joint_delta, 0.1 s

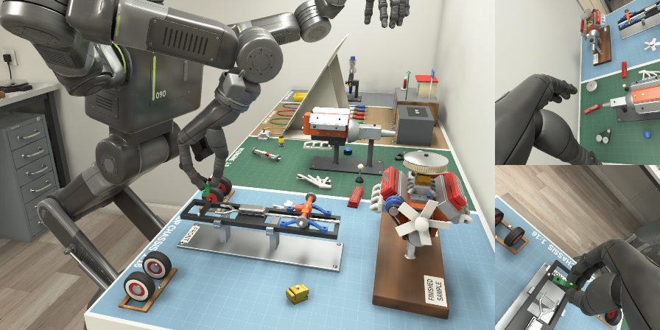R joints 134 42 -130 96 -56 103 20, 439 -294 892, 10 3 -99, -92 -37 -11, 6, tips 15 37 124, 24 57 125, 7 58 125, -10 43 56, -22 42 51. L joints 111 45 -54 76 98 -99 -14, 547 253 1116, 0 0 -100, -62 78 0, 96, tips 15 12 123, 21 -106 124, 4 -106 125, -13 -107 122, -28 -104 102. Torso joints 174. Base. Camera 837 -805 1181, -49 78 -38, 85 52 -2

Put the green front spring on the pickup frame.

R484522487502505473548494t501511497i499495498m499494497r500500500l500500500 L500499500499499500499500 B500500500
